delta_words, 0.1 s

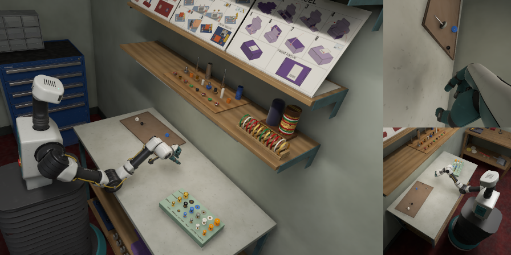R 64 1112 1262, 62 77 14, -21 -1 98, 21, tips 15 22 124, 15 72 125, 7 43 74, -10 40 66, -22 39 60. Base. Camera 1189, 7 57 82, 99 -13 0

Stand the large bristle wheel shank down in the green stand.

R left 22 down 4 away 61 ccw 11 tipright 1 close 1t500501500i500499500m500500500r500500500l500500500 B500500500
